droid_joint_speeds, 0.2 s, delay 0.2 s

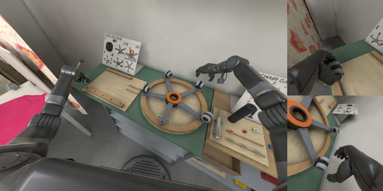R joints 71 36 -63 49 86 -52 -66, 688 -321 174, 34 -24 -91, 50 86 -4, 69, tips 15 5 124, 21 88 125, 4 88 125, -12 89 122, -28 90 109. L joints 34 42 -9 68 17 -61 74, 595 556 123, 42 -16 -89, -36 -93 0, 40, tips 16 -19 124, 22 -74 125, 4 -74 125, -12 -74 122, -27 -70 110. Torso joints 348. Base. Head 9 50. Camera 74 13 654, 62 10 -78, 16 -99 0

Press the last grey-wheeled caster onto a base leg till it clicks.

[0.00, -0.01, 0.00, -0.01, 0.00, 0.00, -0.01, 0.29, 0.000, 0.000, 0.000, 0.000, 0.000, 0.000, 0.000, 0.000, 0.000, 0.000, 0.000, 0.000, 0.000, 0.000, 0.000, -0.43, 0.12, 0.08, 0.73, 0.39, -0.04, -0.27, 0.74, 0.000, 0.000, 0.000, 0.000, 0.000, 0.000, 0.000, 0.000, 0.000, 0.000, 0.000, 0.000, 0.000, 0.000, 0.000, 0.000, 0.000, 0.000, 0.00, 0.00, 0.00]
